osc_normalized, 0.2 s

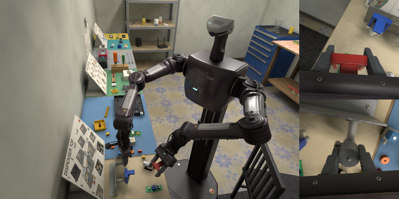R 586 -159 94, 0 0 -100, -32 -95 0, 33. L 552 42 177, 65 -15 -74, -22 -98 0, 54. Base. Camera 1005 438 1037, -58 -58 -58, -73 69 4

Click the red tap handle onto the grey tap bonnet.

[0.000, 0.000, 0.000, 0.005, -0.003, -0.636, 1.00, 0.000, 0.000, 0.000, 0.000, 0.000, 0.000, 0.19, 0.000, 0.000, 0.000]
